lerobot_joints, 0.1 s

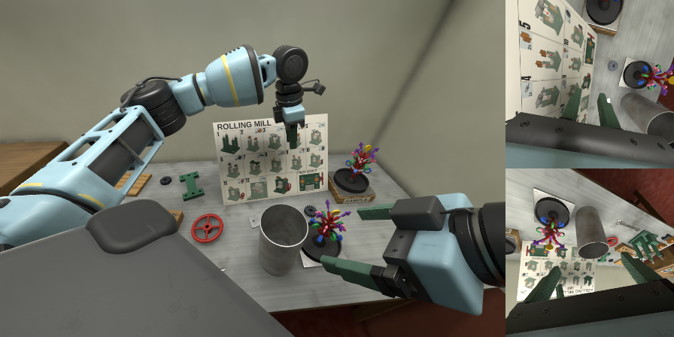R joints 158 34 -115 131 -68 32 10, 363 2 274, 13 61 -79, -98 21 0, 110. L joints 122 37 -82 79 95 -92 -6, 603 216 245, 12 -15 -98, -76 -65 0, 30. Torso joints 426. Base. Head 36 41. Camera 172 49 523, 61 44 -66, 59 -81 0
{"right_j1.pos": 157.7, "right_j2.pos": 33.5, "right_j3.pos": -114.8, "right_j4.pos": 130.7, "right_j5.pos": -67.8, "right_j6.pos": 32.0, "right_j7.pos": 10.5, "right_grip.pos": 100, "left_j1.pos": 121.9, "left_j2.pos": 37.0, "left_j3.pos": -82.4, "left_j4.pos": 79.2, "left_j5.pos": 95.1, "left_j6.pos": -92.1, "left_j7.pos": -6.4, "left_grip.pos": 27, "t1.pos": 425.6, "forward.pos": 0.0, "left.pos": 0.0, "turn_left.pos": 0.0, "pan.pos": 36.1, "tilt.pos": 41.1}

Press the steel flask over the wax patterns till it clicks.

{"right_j1.pos": 164.5, "right_j2.pos": 27.7, "right_j3.pos": -121.1, "right_j4.pos": 134.3, "right_j5.pos": -80.7, "right_j6.pos": 22.1, "right_j7.pos": 31.8, "right_grip.pos": 100, "left_j1.pos": 122.1, "left_j2.pos": 36.7, "left_j3.pos": -82.5, "left_j4.pos": 78.7, "left_j5.pos": 95.2, "left_j6.pos": -92.4, "left_j7.pos": -6.3, "left_grip.pos": 27, "t1.pos": 424.8, "forward.pos": -0.1, "left.pos": 0.0, "turn_left.pos": 0.0, "pan.pos": 36.1, "tilt.pos": 41.1}
